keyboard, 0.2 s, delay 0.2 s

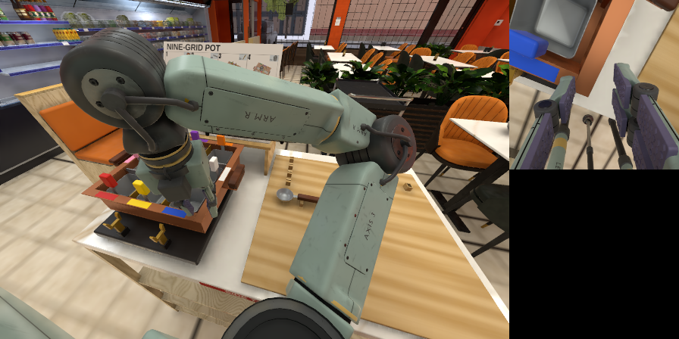R -111 282 214, 4 99 16, 98 -7 18, 36. Base. Camera 1343, 0 65 76, 100 0 0

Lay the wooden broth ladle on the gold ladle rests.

> d42 f6 w14 k1 q8
